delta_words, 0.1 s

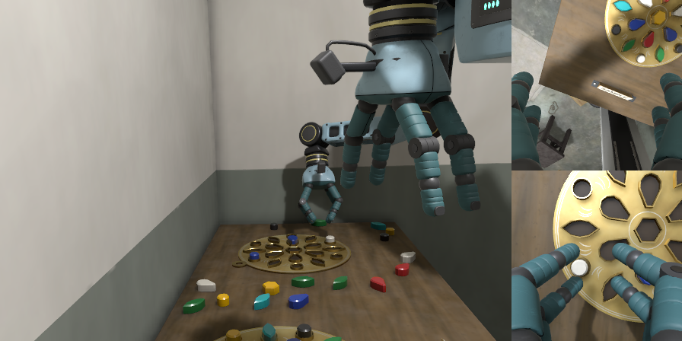R 156 300 1102, 0 91 -42, -100 0 0, 29, tips 19 -23 131, 19 22 131, -19 22 131, -19 -22 130. L 137 85 422, 0 100 0, -33 0 94, 112, tips 19 66 131, 19 -66 131, -19 -66 131, -19 66 131. Base. Camera 374, -1 15 99, 100 4 0

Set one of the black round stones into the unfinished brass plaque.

R right 74 away 2 ccw 2 open 4t500498501i500503501m500502501r500498501 L right 0 tipaway 0 B500500500
